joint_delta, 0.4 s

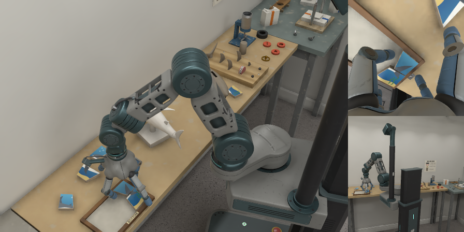R joints -46 29 20 120 3 42 130, 493 202 39, -2 -5 -100, -42 -91 5, 73, tips 0 -46 157, 108 0 150, 0 46 157, -108 0 150. Torso joints 586. Base. Camera 126 918 1058, 20 -71 -67, -97 -26 -1

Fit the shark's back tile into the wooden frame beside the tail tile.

R525457503394500601431508t500496500i515500489m500505500r485500489 B500500500
